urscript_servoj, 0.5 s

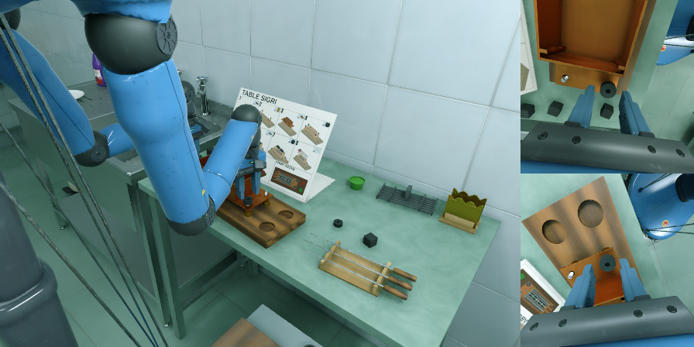R joints -15 8 103 0 -111 -51, 461 -112 115, 0 0 -100, -92 40 0, 39. L joints -6 14 95 0 -109 87, 513 168 116, 0 0 -100, -99 16 0, 39. Torso joints 830. Base. Camera -246 -651 704, 70 49 -51, 57 -82 0
servoj([-0.2627, 0.1315, 1.8055, 0.0044, -1.9366, -0.8964]) # right
rq_move(149) # right
servoj([-0.1114, 0.2404, 1.6628, -0.0048, -1.9003, 1.5250]) # left
rq_move(149) # left
set_torso([0.830])
set_base([0.000, 0.000, 0.0000])

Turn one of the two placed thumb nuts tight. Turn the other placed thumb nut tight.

servoj([-0.2636, 0.1154, 1.7485, 0.0041, -1.8636, -0.8958]) # right
servoj([-0.1106, 0.2242, 1.6051, -0.0047, -1.8265, 1.5243]) # left
